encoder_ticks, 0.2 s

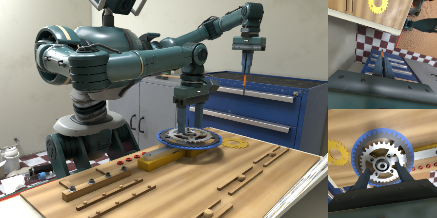R joints 87 16 -82 99 -92 97 82, 415 -4 85, 0 0 -100, -1 -100 0, 69. L joints 144 62 -127 102 115 -98 125, 408 346 233, 0 0 -100, -100 -3 0, 4. Torso joints 325. Base. Camera 875 -647 321, -64 73 -23, 75 67 4
3037,2234,1112,3169,1000,3151,2985,69,3685,2758,608,3211,3355,932,3475,4,325,0,0,2048

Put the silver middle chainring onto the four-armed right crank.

3039,2233,1114,3168,1003,3154,2985,69,3686,2758,608,3212,3355,932,3475,0,325,0,0,2048
